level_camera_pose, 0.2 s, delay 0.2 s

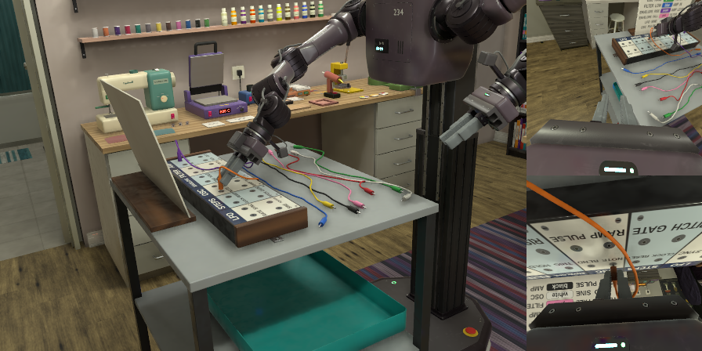R -123 415 1164, -64 69 -34, 47 -1 -88, 10. L 355 294 975, -77 63 -1, -3 -3 100, 20. Base. Camera 491, -2 33 94, 100 6 0
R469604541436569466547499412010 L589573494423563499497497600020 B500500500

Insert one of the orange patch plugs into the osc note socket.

R470608541437570466547499412000
